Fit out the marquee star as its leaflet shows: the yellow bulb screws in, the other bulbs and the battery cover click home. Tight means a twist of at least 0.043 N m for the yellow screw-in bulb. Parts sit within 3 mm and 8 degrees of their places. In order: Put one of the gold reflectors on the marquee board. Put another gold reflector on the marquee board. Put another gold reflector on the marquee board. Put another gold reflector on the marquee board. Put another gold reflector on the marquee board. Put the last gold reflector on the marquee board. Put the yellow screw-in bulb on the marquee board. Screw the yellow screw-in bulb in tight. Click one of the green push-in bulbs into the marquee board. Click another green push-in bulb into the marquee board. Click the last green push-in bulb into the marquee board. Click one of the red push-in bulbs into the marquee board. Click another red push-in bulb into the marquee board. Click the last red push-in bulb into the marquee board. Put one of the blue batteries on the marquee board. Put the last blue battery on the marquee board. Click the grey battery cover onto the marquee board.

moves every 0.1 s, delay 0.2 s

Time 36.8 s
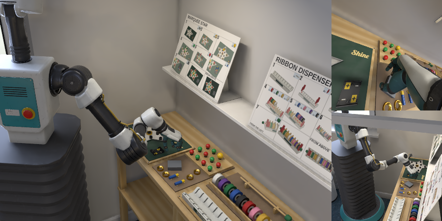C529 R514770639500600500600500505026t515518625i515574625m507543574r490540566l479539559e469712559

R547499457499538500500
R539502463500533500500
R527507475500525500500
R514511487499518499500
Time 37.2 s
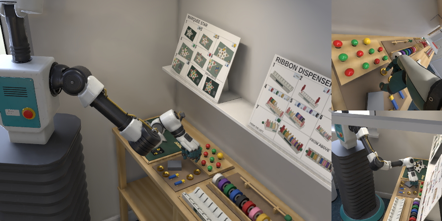C529 R532770623500600500590500457026t515518625i515574625m507543574r490540566l479539559e480701560

R503511496499510499500
R499506500499504500500
R498501500
hold
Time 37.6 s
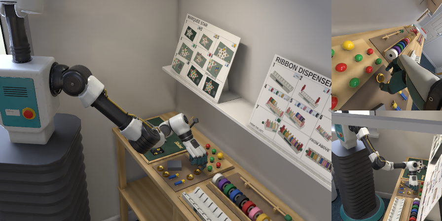C529 R539774616500600500575500434026t515518625i515574625m507543574r490540566l479539559e480703565

hold
R499503499500500499500
R499507499
R498511500
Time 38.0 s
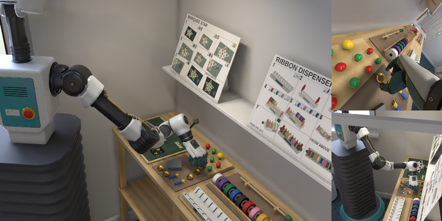C529 R539775616500600500575500433026t515518625i515574625m507543574r490540566l479539559e479703566

R499511501
R499510500
R499508500
R499504500
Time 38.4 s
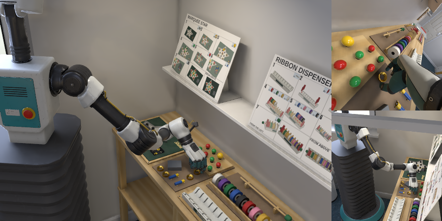C529 R539780616500600500574500433026t515518625i515574625m507543574r490540566l479539559e477706567

hold
hold
Rt500506500i500495500
Rt500502500i500499500
Rt500507499i500495500m500500499r500500499l500501499
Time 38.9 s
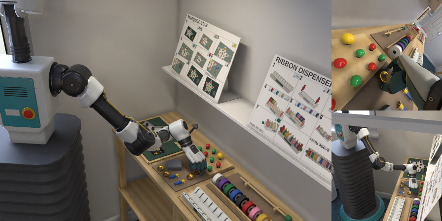C529 R539782616500600500575500433026t515518625i515574625m507543574r490540566l479539559e475708569

Rt501510498i501492499m500500497r500500497l501500497
Rl501500497
Rt500507499i501493499m500500497r500500497l501500497
Rt500507499m500500497r500500497l501500497
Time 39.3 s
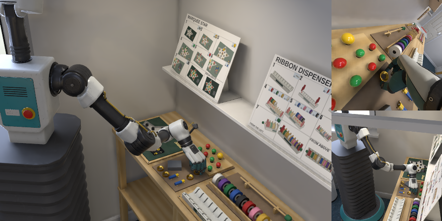C529 R539782616500600500575499433017t515524624i515569625m507543573r490540565l479539558e475708569

Rm500500497
Rt501508499i501492499m500500497r500500497l500500498
Ri501492498m500500497r500500497l500500498
hold
